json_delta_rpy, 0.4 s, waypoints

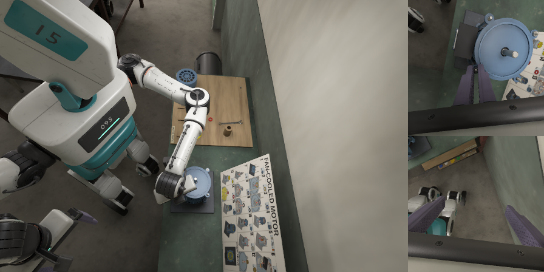R 308 -315 357, 0 0 -100, 0 -100 0, 128. L 454 -20 178, 4 17 -98, 58 80 16, 9. Base. Camera 556 -174 1019, -17 44 -88, 85 51 9

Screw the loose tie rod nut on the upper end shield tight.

{"right": {"position": {"x": 0.3, "y": 0.1, "z": -0.2}}, "left": {"position": {"x": 0.2, "y": -0.2, "z": -1.1}, "rotation": {"roll": 0.3, "pitch": 2.8, "yaw": -15.3}, "grip": 0.15}}
